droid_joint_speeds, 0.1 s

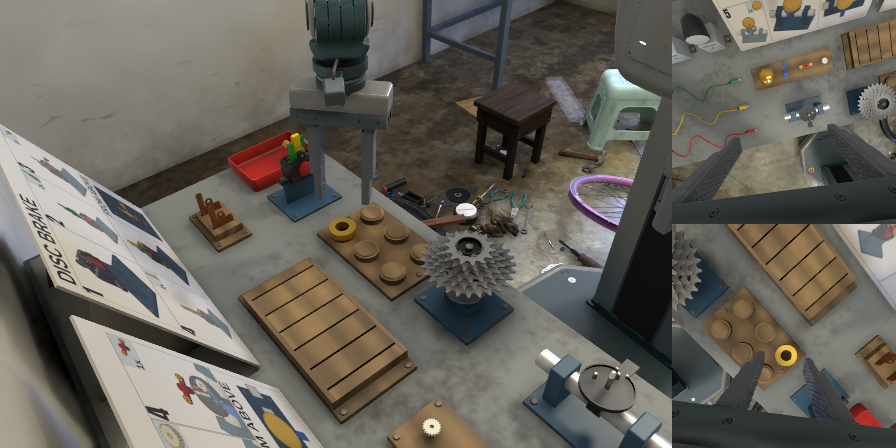R joints 115 27 -123 100 -74 64 17, 634 -145 940, 7 2 -100, 72 -69 4, 57. L joints 128 48 -109 92 -65 99 -138, 589 342 1163, 0 0 -100, 0 -100 0, 128. Torso joints 659. Base. Camera 926 420 1430, -33 -68 -66, -86 50 -8

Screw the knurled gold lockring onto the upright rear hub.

[-0.13, 0.00, -0.02, -0.03, -0.08, -0.06, -0.12, 0.55, 0.00, 0.00, 0.00, 0.01, 0.00, 0.00, 0.01, 0.00, 0.001, 0.000, 0.000, 0.00]
